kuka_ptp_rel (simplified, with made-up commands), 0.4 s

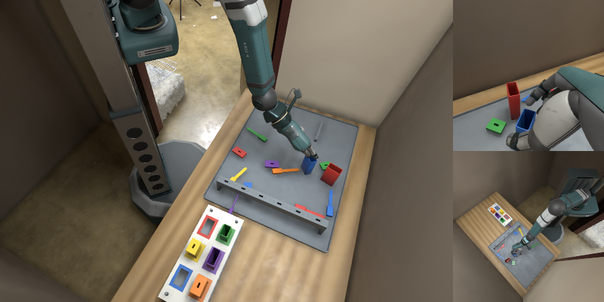R joints 56 61 100 -32 53, 450 -512 118, 62 -6 -78, -10 -100 0, 32, tips 15 14 124, 15 80 125, 6 43 75. Torso joints 780. Base. Camera 6 -902 828, 20 55 -81, 94 -35 0

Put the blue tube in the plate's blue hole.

PTP_REL {A1 0.92, A2 3.89, A3 -4.57, A4 0.68, A5 0.00}
GRIP(25.4)
SET_thumb({thumb_x -0.1, thumb_y 5.1, thumb_z 0.0})
SET_index({index_x 0.0, index_y -5.2, index_z 0.0})
